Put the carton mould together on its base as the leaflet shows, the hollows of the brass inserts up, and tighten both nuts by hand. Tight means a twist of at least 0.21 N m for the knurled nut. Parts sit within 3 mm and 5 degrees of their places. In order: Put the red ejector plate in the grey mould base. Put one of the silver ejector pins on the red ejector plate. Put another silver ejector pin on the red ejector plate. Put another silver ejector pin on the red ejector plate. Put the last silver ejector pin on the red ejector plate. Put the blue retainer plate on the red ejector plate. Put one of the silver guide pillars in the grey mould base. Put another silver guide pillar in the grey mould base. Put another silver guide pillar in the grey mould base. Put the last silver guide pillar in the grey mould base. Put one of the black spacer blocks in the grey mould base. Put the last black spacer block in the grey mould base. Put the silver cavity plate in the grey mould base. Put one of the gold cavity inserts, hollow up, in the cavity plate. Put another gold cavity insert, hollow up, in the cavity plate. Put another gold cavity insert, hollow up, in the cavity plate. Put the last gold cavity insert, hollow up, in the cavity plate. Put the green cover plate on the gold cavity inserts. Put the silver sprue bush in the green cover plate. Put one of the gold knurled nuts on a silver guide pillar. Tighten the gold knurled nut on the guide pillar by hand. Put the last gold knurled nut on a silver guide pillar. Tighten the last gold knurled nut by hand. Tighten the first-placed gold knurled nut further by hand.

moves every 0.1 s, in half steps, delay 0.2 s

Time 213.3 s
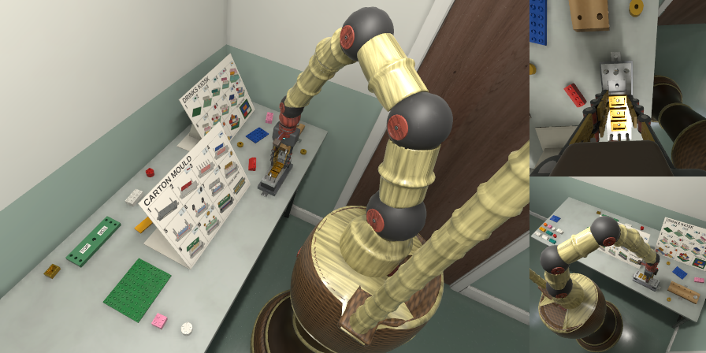C549 R541727469500600500589500455038e563570416

hold
hold
hold
R500482498
R500466498
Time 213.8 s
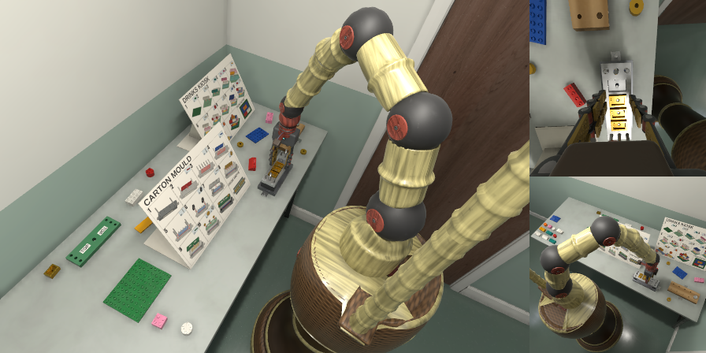C549 R540727469500600500589500455047e563570416

R500448498
R501438496
R501442496
R499456496
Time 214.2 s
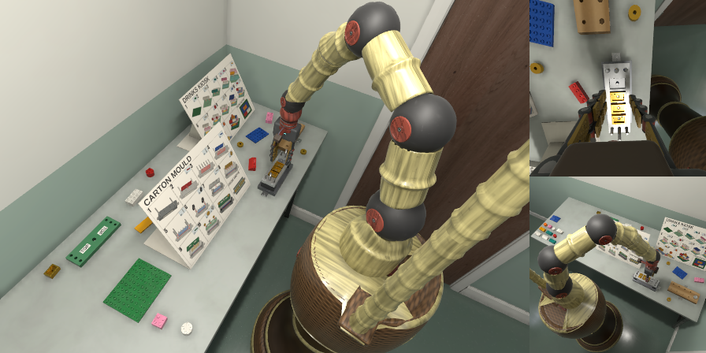C549 R540720469500600500589500455047e564567413

R499476498
hold
hold
R500496498
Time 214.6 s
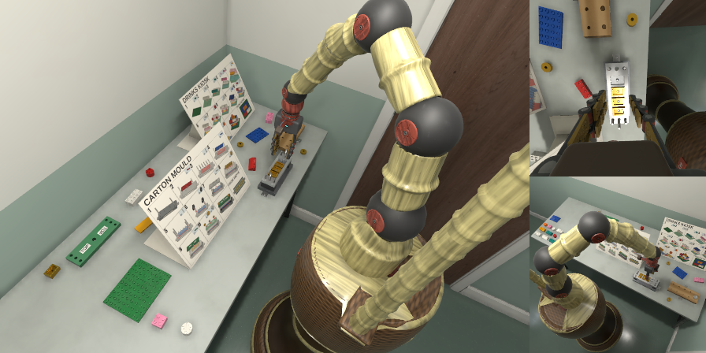C549 R540712469500600500589500455047e566561408

hold
hold
R501496496
R501496496
hold
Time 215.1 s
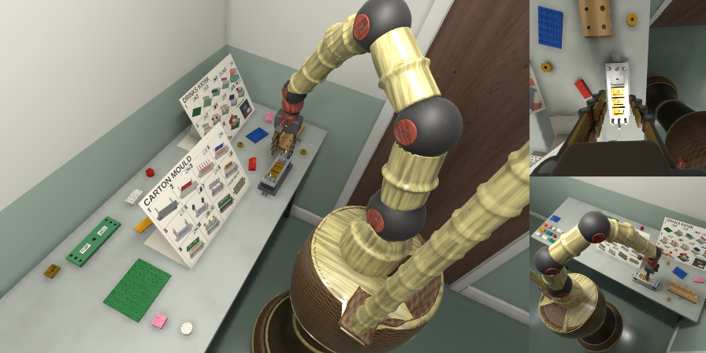C549 R540712469500600500589500455047e566561408

hold
B502504500
B508514500
B516527500
B522538500
R493496494 B525544500
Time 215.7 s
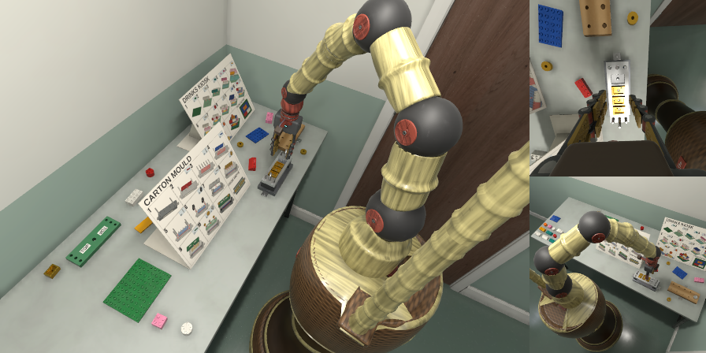C549 R539712468500600500589500455047e563561407

B524543500
B520535500
B513522500
hold
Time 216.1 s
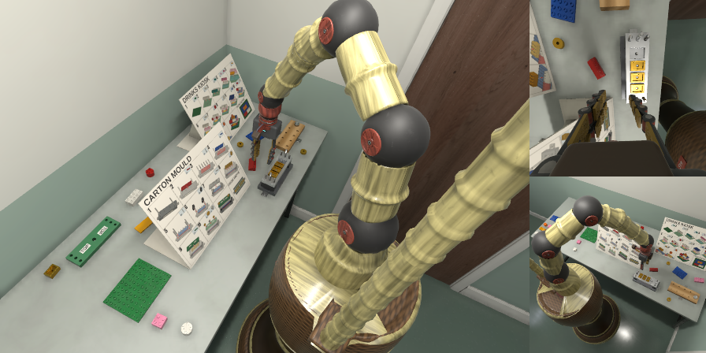C549 R519712459501600500589499455047e545561399

hold
hold
hold
hold
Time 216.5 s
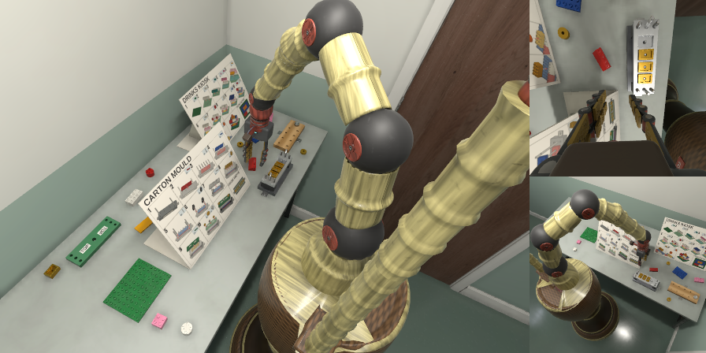C549 R514712457500600500589500455047e540561396

R485496469500494500500
R475496442500486500500
R467496418500480500500
R458496403500478500500
